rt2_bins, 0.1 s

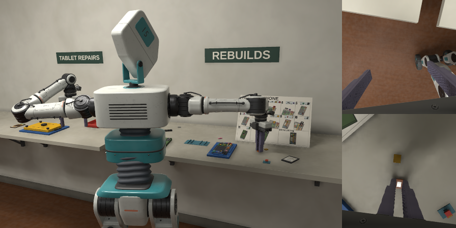R 309 -630 18, 0 0 -100, -88 -47 0, 14. L 269 410 179, 0 0 -100, 0 -100 0, 128. Base. Camera -1264 -326 616, 96 11 -24, 11 -99 -4

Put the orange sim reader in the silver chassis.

0 128 129 136 127 128 130 235 128 128 128 128 128 128 0 128 128 128
